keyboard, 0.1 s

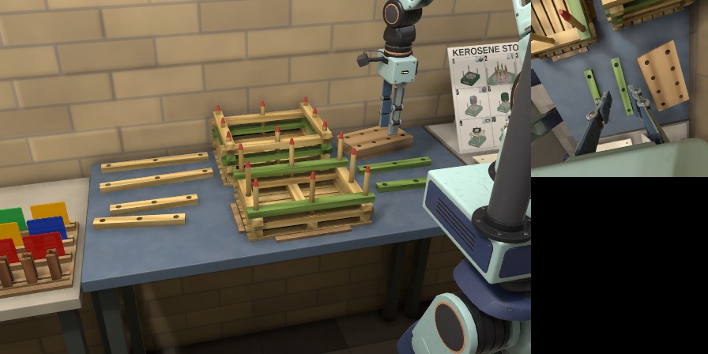R 312 584 1252, 0 100 0, -24 0 97, 38. Base. Camera 726, 0 51 86, 100 1 0

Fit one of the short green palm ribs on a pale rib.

> d8 f17 w3
